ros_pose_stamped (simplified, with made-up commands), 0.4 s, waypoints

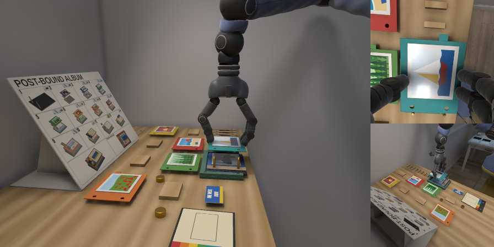R 580 -318 83, -1 0 -100, -93 -36 1, 75, tips 0 -48 175, 15 50 178, -15 50 178. Base. Camera 347 365 295, 46 -85 -23, -88 -48 -1
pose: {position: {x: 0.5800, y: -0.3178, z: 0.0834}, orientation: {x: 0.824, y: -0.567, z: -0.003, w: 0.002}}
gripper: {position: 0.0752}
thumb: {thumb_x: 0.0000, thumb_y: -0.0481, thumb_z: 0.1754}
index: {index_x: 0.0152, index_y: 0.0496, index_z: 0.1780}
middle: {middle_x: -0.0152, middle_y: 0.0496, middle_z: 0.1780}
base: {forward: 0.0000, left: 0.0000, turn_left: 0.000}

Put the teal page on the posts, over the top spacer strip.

pose: {position: {x: 0.5734, y: -0.2964, z: 0.0809}, orientation: {x: 0.824, y: -0.567, z: -0.008, w: 0.012}}
gripper: {position: 0.0607}
thumb: {thumb_x: 0.0000, thumb_y: -0.0385, thumb_z: 0.1742}
index: {index_x: 0.0152, index_y: 0.0416, index_z: 0.1775}
middle: {middle_x: -0.0152, middle_y: 0.0424, middle_z: 0.1776}
